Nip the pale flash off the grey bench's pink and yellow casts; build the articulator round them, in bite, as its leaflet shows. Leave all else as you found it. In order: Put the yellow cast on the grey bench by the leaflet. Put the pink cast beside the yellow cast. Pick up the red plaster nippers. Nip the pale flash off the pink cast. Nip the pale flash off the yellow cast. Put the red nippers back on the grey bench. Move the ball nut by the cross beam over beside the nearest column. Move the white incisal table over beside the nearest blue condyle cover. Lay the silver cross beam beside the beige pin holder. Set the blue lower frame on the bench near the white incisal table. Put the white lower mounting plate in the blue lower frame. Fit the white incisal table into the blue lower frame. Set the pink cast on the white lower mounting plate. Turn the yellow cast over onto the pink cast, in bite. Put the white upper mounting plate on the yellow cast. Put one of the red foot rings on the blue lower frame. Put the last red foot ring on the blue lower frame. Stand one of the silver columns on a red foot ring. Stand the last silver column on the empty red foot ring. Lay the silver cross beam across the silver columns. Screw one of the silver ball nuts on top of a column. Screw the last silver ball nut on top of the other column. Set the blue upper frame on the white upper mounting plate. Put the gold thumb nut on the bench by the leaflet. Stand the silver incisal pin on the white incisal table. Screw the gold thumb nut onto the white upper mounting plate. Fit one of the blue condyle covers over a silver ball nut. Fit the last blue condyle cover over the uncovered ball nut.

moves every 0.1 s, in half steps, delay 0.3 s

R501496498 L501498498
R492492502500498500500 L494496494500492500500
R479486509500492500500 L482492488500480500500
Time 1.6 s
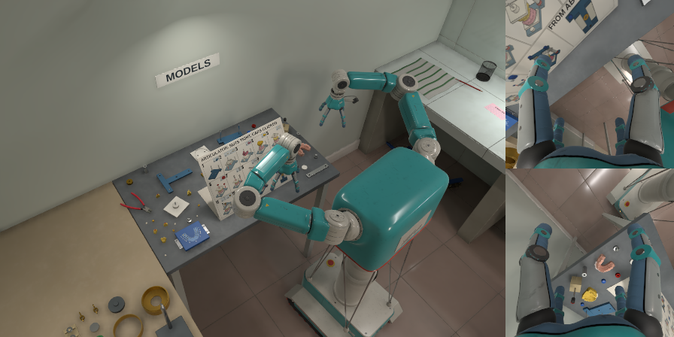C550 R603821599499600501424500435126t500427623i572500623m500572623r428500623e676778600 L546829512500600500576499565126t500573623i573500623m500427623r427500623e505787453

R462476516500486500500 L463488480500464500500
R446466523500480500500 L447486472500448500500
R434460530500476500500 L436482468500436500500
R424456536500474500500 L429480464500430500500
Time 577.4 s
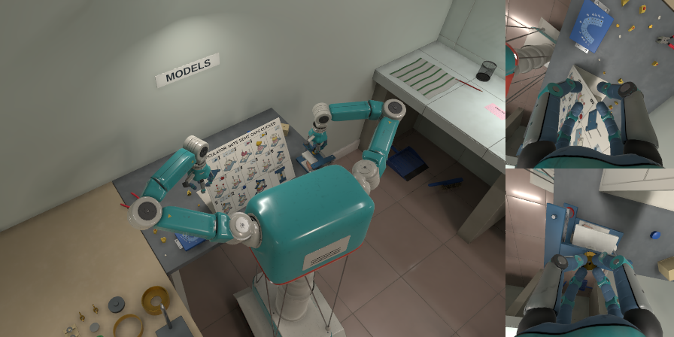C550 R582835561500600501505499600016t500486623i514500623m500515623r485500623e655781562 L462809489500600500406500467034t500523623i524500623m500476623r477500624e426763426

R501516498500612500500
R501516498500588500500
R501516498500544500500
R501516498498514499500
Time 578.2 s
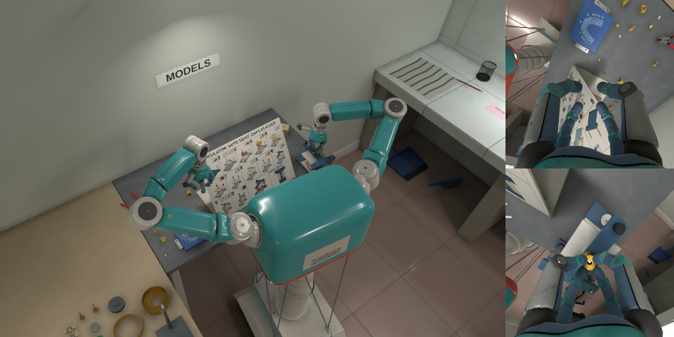C550 R582835561500600501592499539016t500486623i515500623m500515623r486500623e655779561 L462809489500600500406500467034t500523623i524500623m500476623r477500624e426764426

R501494498499494502500i498500499
R501494498499456502500
R501496498500414500500
R501496498500396500500i501500500r500500499
R500496500498392499500e499500502
R500498500498390499500
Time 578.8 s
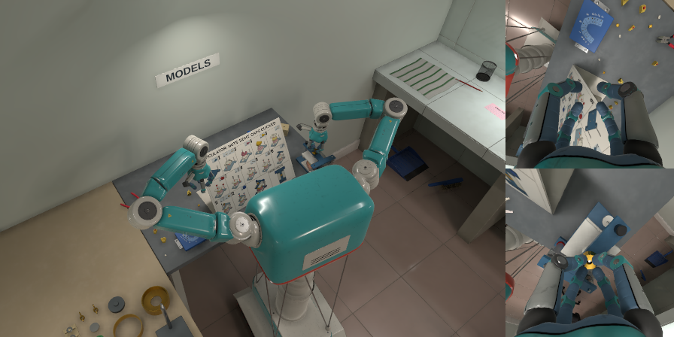C550 R582834561500600500586500552016t500486623i513500623m500515623r486500624e655779561 L462809489500600500406500467034t500523623i524500623m500476623r477500624e426764426

R501498498499390502500
R501500498499390502500
R501498498500390500500
R501498498498390499500
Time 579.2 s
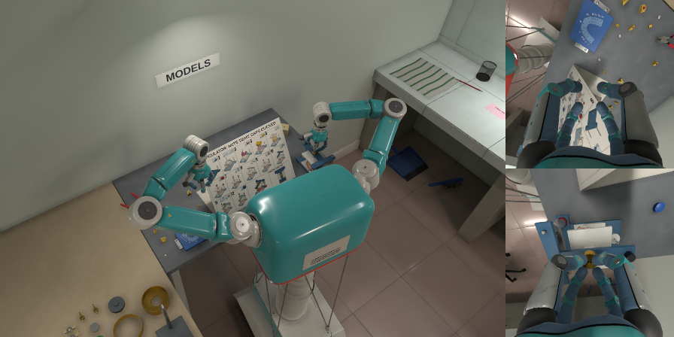C550 R582834561500600500522500597016t500486623i514500623m500515623r486500623e655780562 L462809489500600500406500467034t500523623i524500623m500476623r477500624e426763426

R500498500498390499500
R500498500500390500500e499504502
R501498498499390502500
R501498498499390502500
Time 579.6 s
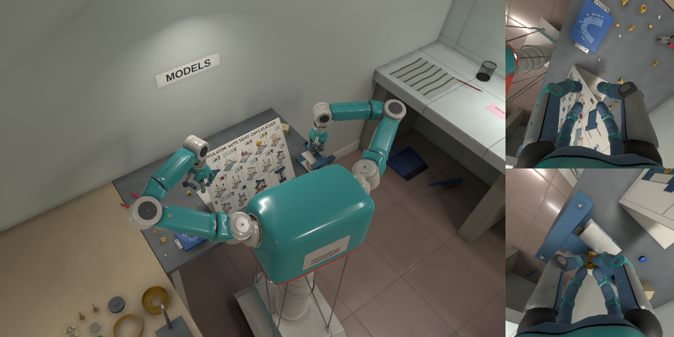C550 R582834561500600500444500583016t500486623i514500623m500515623r486500623e655782562 L462809489500600500406500467034t500523623i524500623m500476623r477500624e426763426

R501498498500390500500
R501498498500390500500
R501498498498390499500
R501498498498390499500e499504502
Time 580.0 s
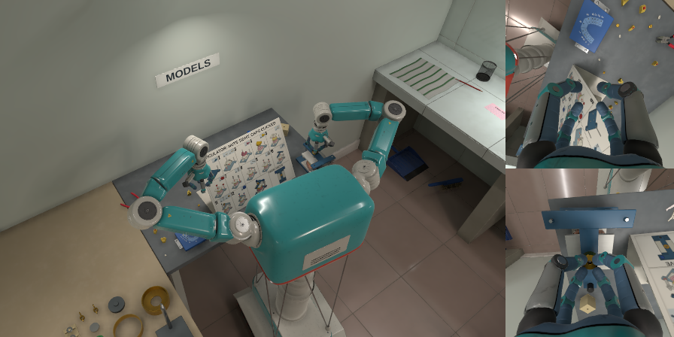C550 R582834561500600500400500505016t500486623i514500623m500515623r486500623e655785563 L462809489500600500406500467034t500523623i524500623m500476623r477500624e426763426

R500496500499390502500
R500496500499390502500
R501498498500390500500
R501500498500390500500
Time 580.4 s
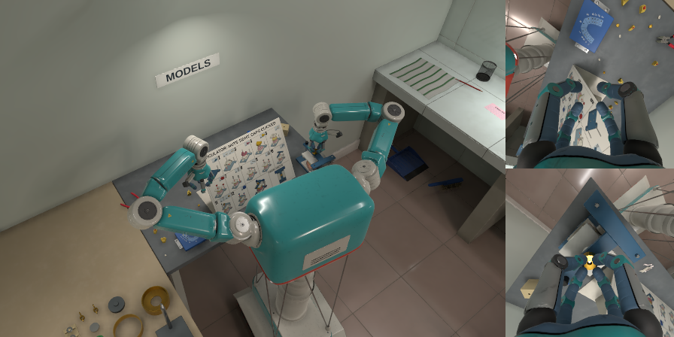C550 R582834561500600500429500430016t500486623i514500623m500515623r486500623e655786563 L462810489500600500406500467034t500523623i524500623m500476623r477500624e426764426

R501498498500390500500
R501498498500390500500e499508502
R501498498498390499500
R500498500498390499500
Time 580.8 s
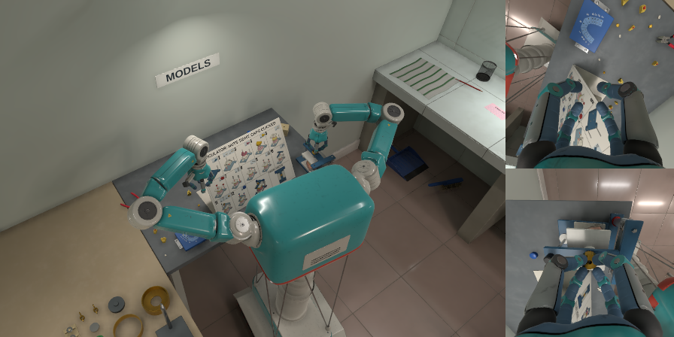C550 R582834561500600500492500400016t500486623i514500623m500515623r486500623e655788564 L462809489500600500406500467034t500523623i524500623m500476623r477500624e426764426

R500498500499398502500
R501504498499436502500e505502498
R501508498
R501510498
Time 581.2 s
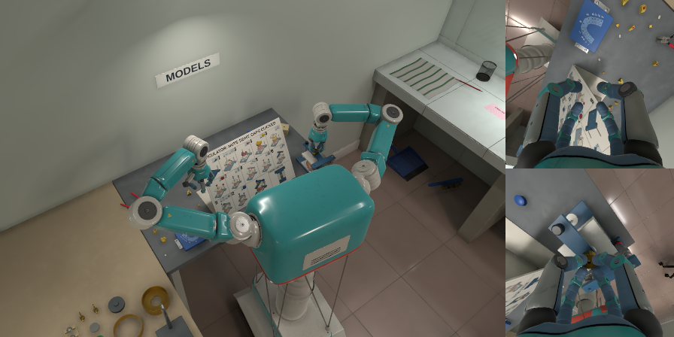C550 R582834561501600500568500427016t500486623i514500623m500515623r486500623e654791564 L462809489500600500406500467034t500523623i524500623m500476623r477500624e426763426

R501514498500508500500
R503516499500546500500r499500501
R502514501499588497500i499500501m500499500r498500501
R502514501499608497500r498500502
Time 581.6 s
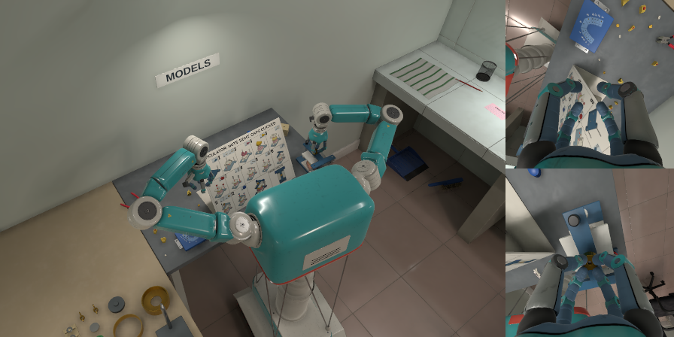C550 R582835561500600500586500449016t500486623i515500623m500515623r487500622e654791564 L462809489500600500406500467034t500523623i524500623m500476623r477500624e426763426

R503514499500612500500
R503514499500612500500r498500502
R503516499500612500500i499500501
R503516499499612497500m500499499r497500502e503496499
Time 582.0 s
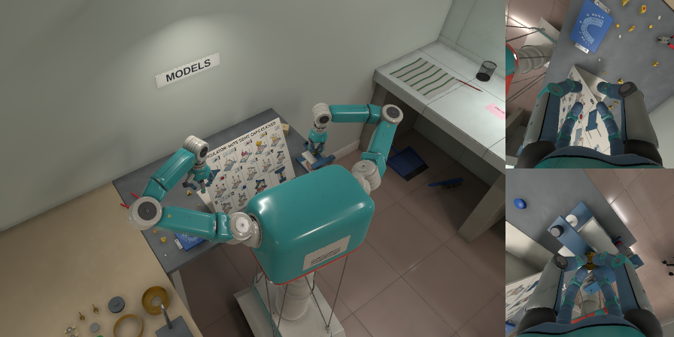C550 R582835561500600500549500413016t500486623i515500623m500515623r487500622e654790564 L462810489500600500406500467034t500523623i524500623m500476623r477500624e426763426

R503516499498614499500e499490497
R503516499500614500500e501498498
R503516499501612498500m500498499
R502516501498612499500
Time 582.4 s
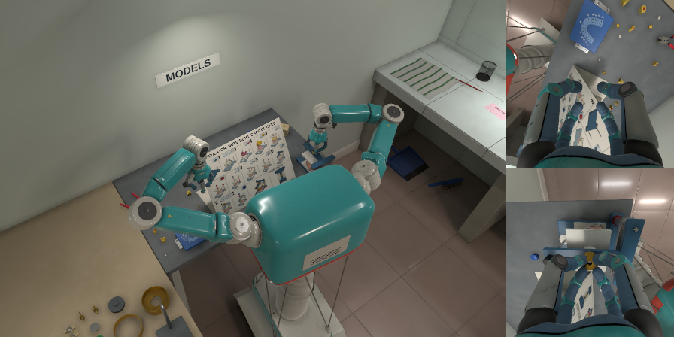C550 R582835561500600501470501405015t500486623i514500623m500515623r487500622e655789564 L462810489500600500406500467034t500523623i524500623m500476623r477500624e426763426

R502516501498612499500i500500502r497500503
R503516499500614500500e501496498
R503516499501614498500e501492498
R503516499498612499500m500498500
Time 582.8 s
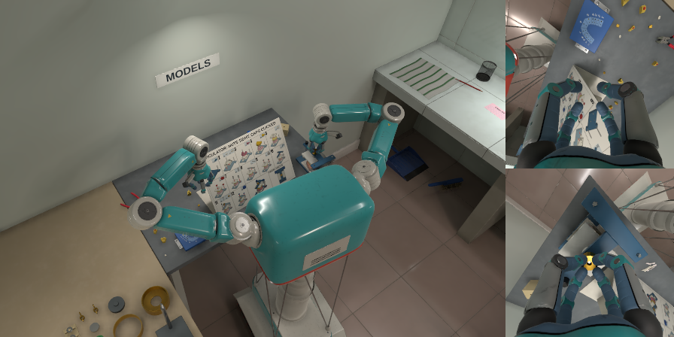C550 R582835561500600501409500458016t500486623i514500623m500515623r486500622e655787563 L462809489500600500406500467034t500523623i524500623m500476623r477500624e426763426

R503516499498612499500
R503516499498612499500
R503516499498612499500
R503516499498614499500
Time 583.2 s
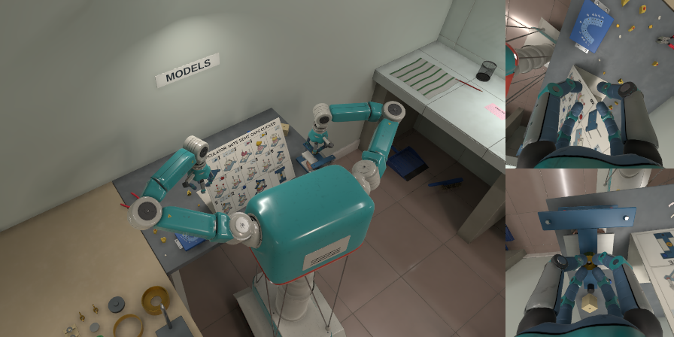C550 R582835561499600501407499537015t500486623i514500624m500514623r486500623e655785563 L462810489500600500406500467034t500523623i524500623m500476623r477500624e426764426

R503516499498614499500i500500499r496500503
R504516497498612499500m500498499e501494498
R502516496498612499500
R501516498500612500500r495500503
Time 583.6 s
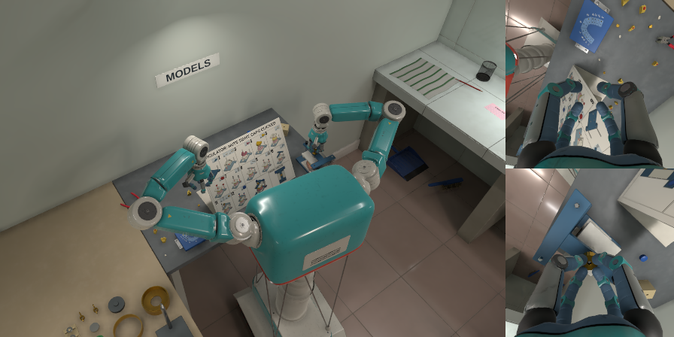C550 R582835561500600501465499593015t500486623i514500624m500514623r486500623e655784563 L462809489500600500406500467034t500523623i524500623m500476623r477500624e426763426

R501516498500612500500
R501516498500612500500r494500503
R500516500500606500500
R500516500500568500500
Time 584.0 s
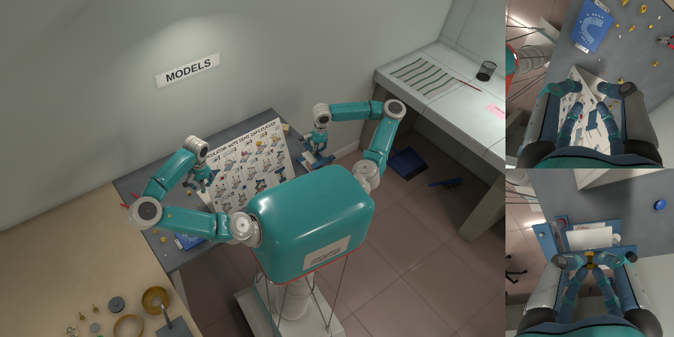C550 R582835561501600501544499590015t500486623i515500623m500515623r487500623e655782562 L462809489500600500406500467034t500523623i524500623m500476623r477500624e426763426

R501516498499526502500i498500500
Rm500497499r493500504
R500516500500502500500
R500514500
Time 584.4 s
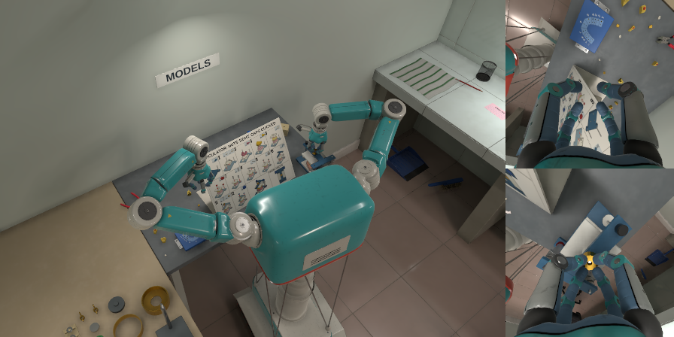C550 R582835561501600500591499542015t500486623i515500623m500515623r487500622e655781562 L462809489500600500406500467034t500523623i524500623m500476623r477500624e426763426

R501504498i498500499
R501494498500494500500r492500504
R500494500500456500500i498500499r492500504
R501496498500414500500i499500500m500499499e500500500
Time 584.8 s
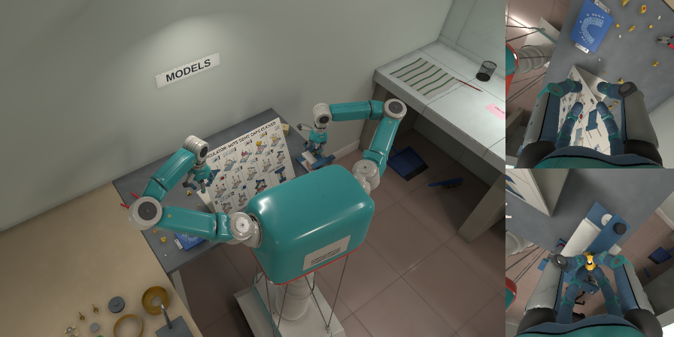C550 R582835561500600500592500540015t500486623i515500624m500515623r487500622e655781562 L462809489500600500406500467034t500523623i524500623m500476623r477500624e426763426

R501498498499396502500i501500500m500501500r503500498
R501498498497392501500r506500497
R500498500498390499500m500502501
R500496500500390500500
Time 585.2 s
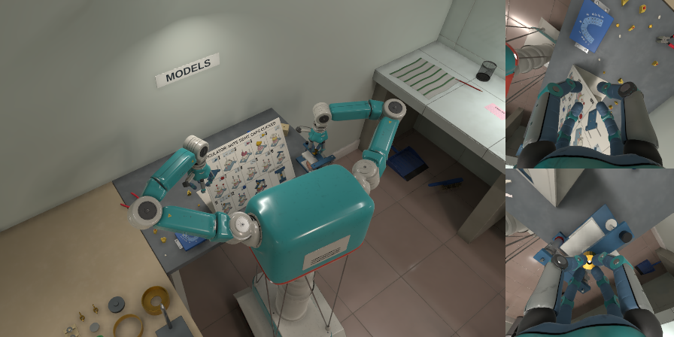C550 R582835561500600500567500574013t500486623i513500623m500512622r480500626e655781562 L462809489500600500406500467034t500523623i524500623m500476623r477500624e426763426

R501498498499390502500
R501498498499390502500e500504500
R501498498500390500500
R501498498500390500500
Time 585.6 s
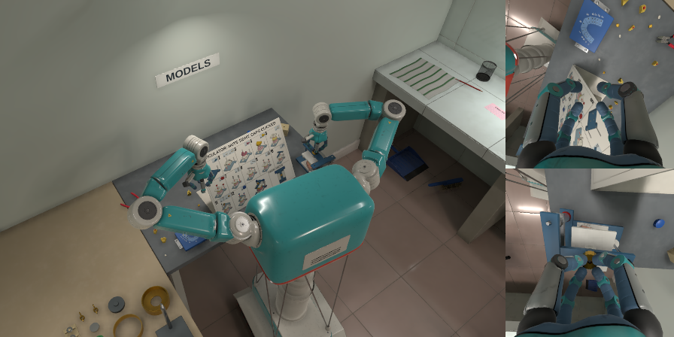C550 R582835561500600500502500600014t500486623i514500623m500514623r485500624e655783563 L462809489500600500406500467034t500523623i524500623m500476623r477500624e426763426

R501498498498390499500
R501498498498390499500
R500498500500390500500
R501498498499390502500e500506500
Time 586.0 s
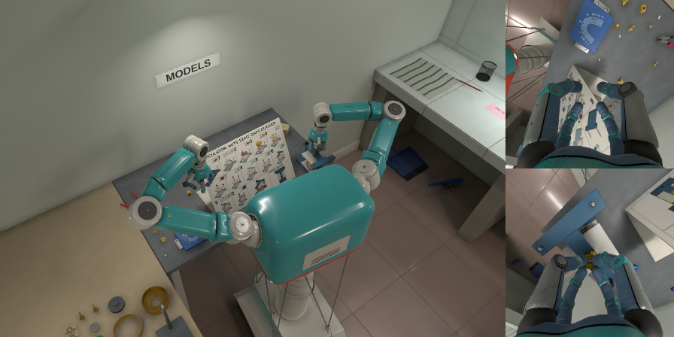C550 R582835561500600500428500569015t500486623i514500623m500514623r485500624e655784563 L462809489500600500406500467034t500523623i524500623m500476623r477500624e426763426

R501498498497390501500
R501498498500390500500
R500498500500390500500
R501498498500390500500e499506502
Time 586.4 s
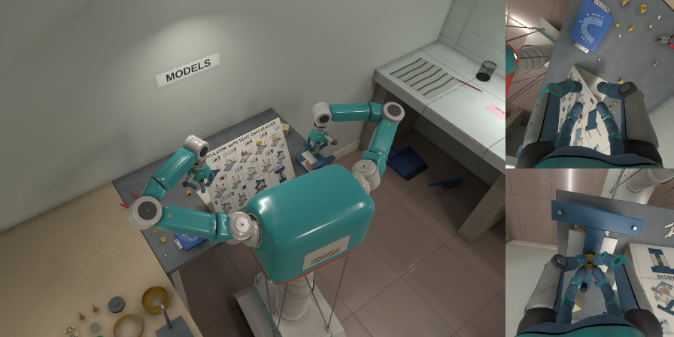C550 R582835561500600500400500494015t500486623i514500623m500514623r485500624e655787563 L462809489500600500406500467034t500523623i524500623m500476623r477500624e426764426

R501498498498392499500
R501498498499390502500
R500498500499390502500
R500498500500390500500
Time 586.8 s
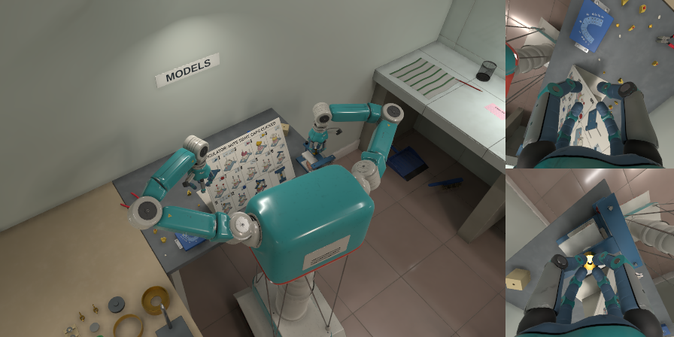C550 R582835561500600500437500423015t500486623i514500623m500514623r485500624e655788564 L462809489500600500406500467034t500523623i524500623m500476623r477500624e426763426

R501498498500390500500e497504501
R501498498498390499500
R501496498498390499500
R501498498499398502500
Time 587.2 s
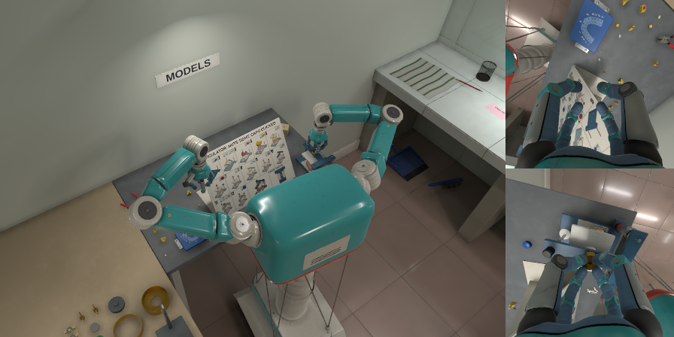C550 R582835561500600500513500401015t500486623i514500623m500514623r485500624e654791564 L462809489500600500406500467034t500523623i524500623m500476623r477500624e426763426

R501504498499436502500
R501508498500476500500
R501512498
R503516499500508500500
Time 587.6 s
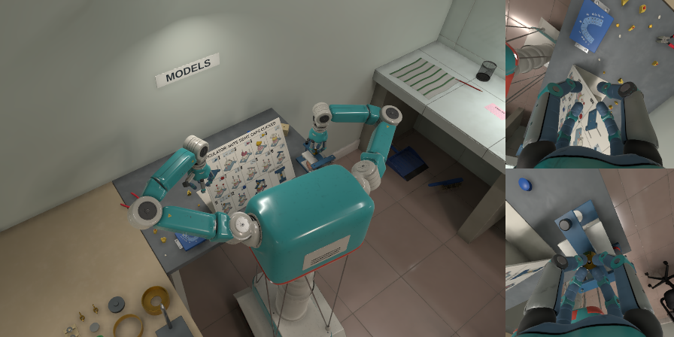C550 R582835561500600500580500441015t500486623i514500623m500514623r485500624e654793565 L462809489500600500406500467034t500523623i524500623m500476623r477500624e426764426

R502518501500548500500i500500501
R502516501499588497500
R502516501499608497500i499500501
R503516499501612498500e505496498
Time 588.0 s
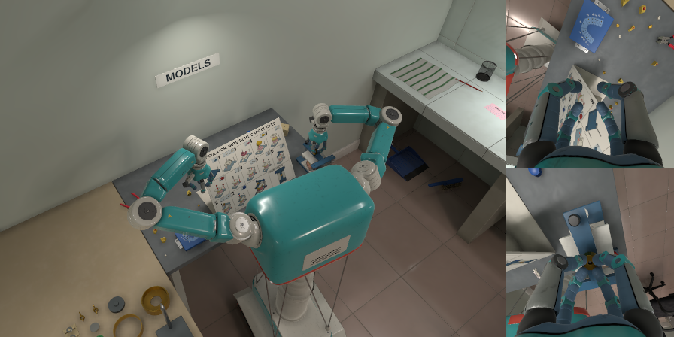C550 R582835561499600500585501448015t500486623i515500622m500515623r486500622e654793565 L462809489500600500406500467034t500523623i524500623m500476623r477500624e426763426

R503516499500612500500e502490496
R503516499498612499500i499500502r499500502
R503516499498614499500r498500502
R503516499501614498500m500499499
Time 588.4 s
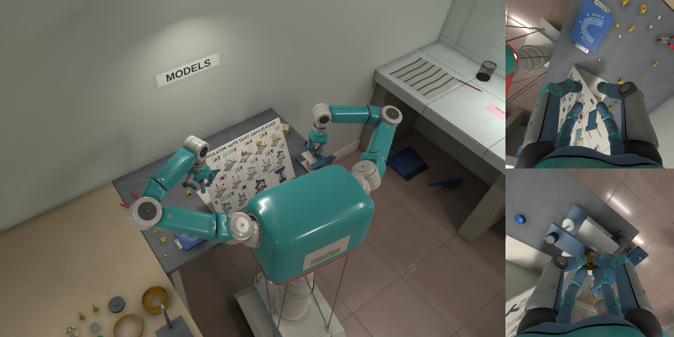C550 R582835561500600501530501405015t500486623i515500622m500515623r486500622e654792565 L462810489500600500406500467034t500523623i524500623m500476623r477500624e426764426

R503518499501612498500m500499500
R502518501500612500500
R502518501500612500500
R502518501498612499500i501500502
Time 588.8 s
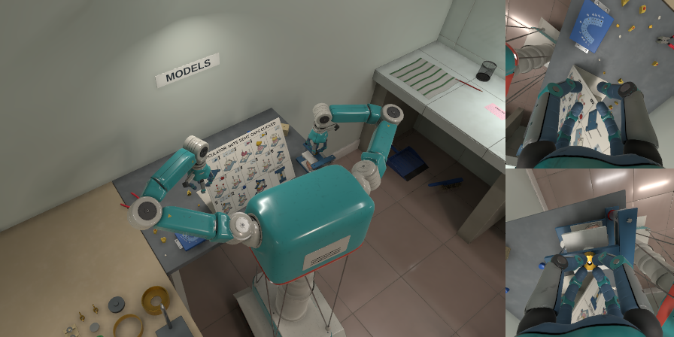C550 R582835561500600501451501413015t500486623i514500623m500515623r486500623e655790564 L462809489500600500406500467034t500523623i524500623m500476623r477500624e426763426

R502518501498614499500e501494498
R502518501500614500500
R502518501501612498500i502500501
R502518501501612498500
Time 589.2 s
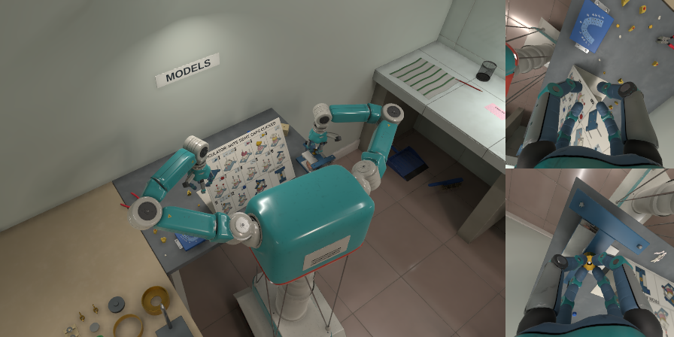C550 R582835561500600501403500476015t500486623i513500623m500515624r485500623e655789564 L462809488500600500406500467034t500523623i524500623m500476623r477500624e426763426

R502518501500614500500i503500502r500500502
R503518499500614500500
R503518499498612499500m500500499
R503518499498612499500i503500502
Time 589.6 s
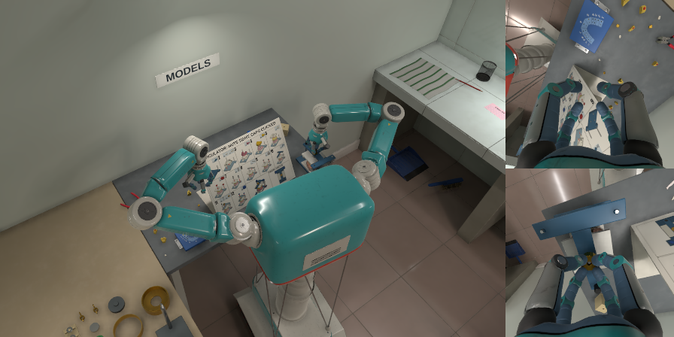C550 R582835561500600501417499555015t500486623i513500623m500515624r485500623e655786563 L462809489500600500406500467034t500523623i524500623m500476623r477500624e426763426

R503518499498612499500e501496498
R503518499500612500500e504494497
R503520499500612500500i503500502e501498498
R503520499498614499500
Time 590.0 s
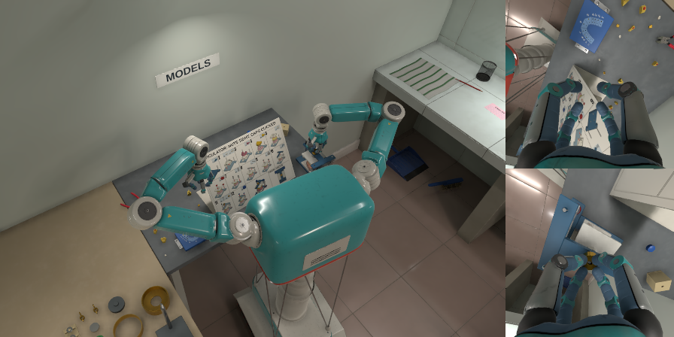C550 R582835561500600501484499599015t500486623i514500623m500514623r486500623e655785563 L462809489500600500406500467034t500523623i524500623m500476623r477500624e426763426

R500520500498614499500r498500501
R500520500500606500500
R503520499500568500500
Rr498500502
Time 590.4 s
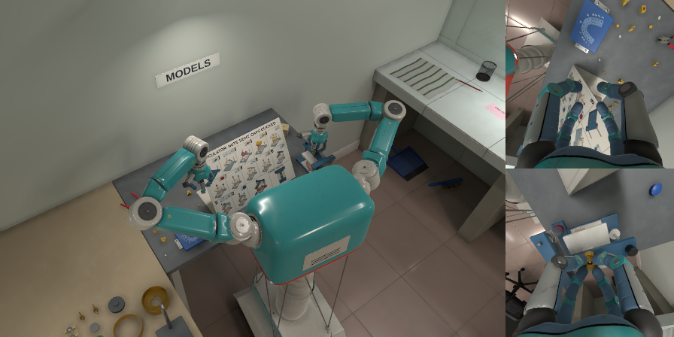C550 R582835561500600501561499579015t500486623i514500623m500514623r487500623e655783563 L462809488500600500406500467034t500523623i524500623m500476623r477500624e426764426

R503518499i504500502
Rm500500501
R503516499t500495500i509500502m500505501r492500502
R503506499t500492500i514500502m500510501r487500502
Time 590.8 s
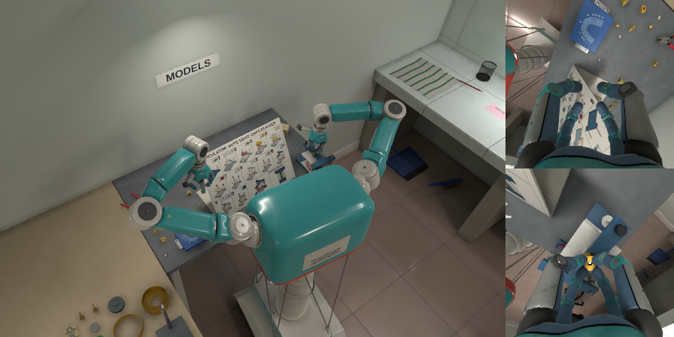C550 R582835561500600501591500541015t500486623i514500623m500514623r487500623e655782562 L462809489500600500406500467034t500523623i524500623m500476623r477500624e426764426

R503496499498496499500i515500502m500511501r485500502
R503492499498458499500i516500502m500510501r486500502
R500494500500418500500i505500501m500502500r498500500
R501498498499398502500i497500499r503500499
R501498498497394501500i494500499m500498500e500500500
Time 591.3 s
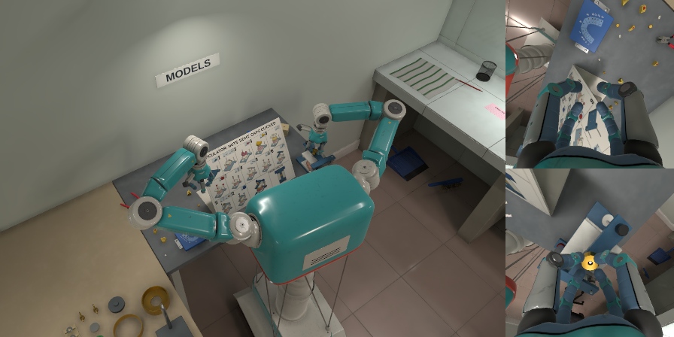C550 R582835561500600500591500542028t500479623i521500623m500521623r478500624e655782562 L462810489500600500406500467034t500523623i524500623m500476623r477500624e426764426

R501498498498394499500r503500499
R500498500500392500500
R500498500500392500500
R501498498500394500500
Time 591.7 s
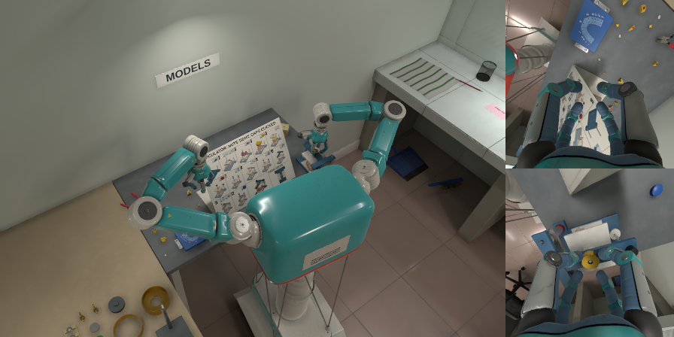C550 R582835561500600500543500590032t500478623i525500624m500523623r476500624e655783563 L462809489500600500406500467034t500523623i524500623m500476623r477500624e426763426

R501498498497394501500
R501498498497400501500
R501504498500438500500
R501510498500478500500
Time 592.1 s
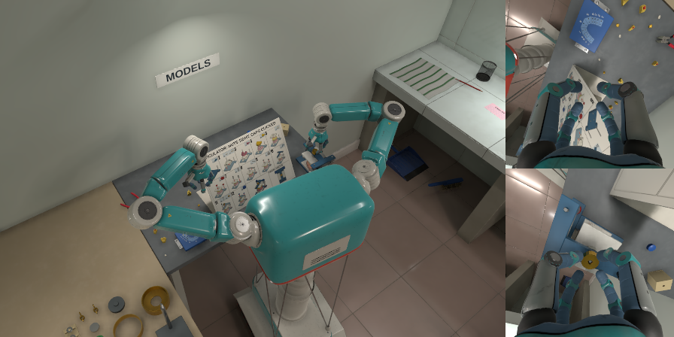C550 R582835561500600500465500594031t500478623i523500623m500522623r477500623e655785563 L462809489500600500406500467034t500523623i524500623m500476623r477500624e426763426

R500512500500496500500
R500512500
hold
hold
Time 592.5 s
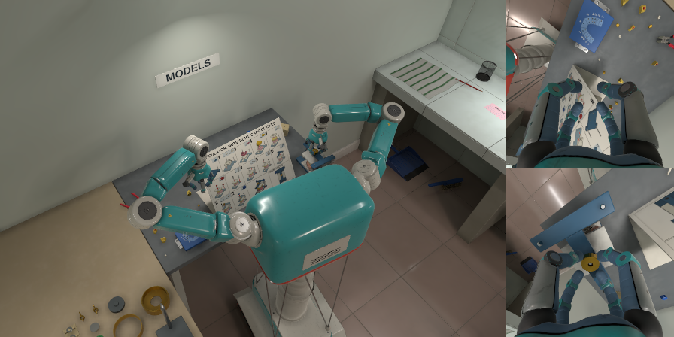C550 R582836561500600500426500567031t500478623i523500623m500522623r477500623e655787563 L462809489500600500406500467034t500523623i524500623m500476623r477500624e426763426

hold
Rt500505500i494500500m500494500r505500500
R501496498
Rt500505500i494500500m500494500r505500500
Ri499500499m500499499r501500500
